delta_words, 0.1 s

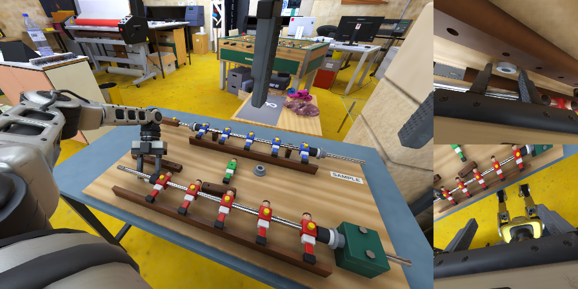R 96 67 134, 0 100 0, 84 0 -54, 110. L -238 452 385, 0 71 -71, 100 0 -1, 49. Base. Head 33 39. Camera 485, 0 63 78, 100 0 0

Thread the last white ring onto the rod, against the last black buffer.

R right 0 L right 0 close 40 B500500500 E500499
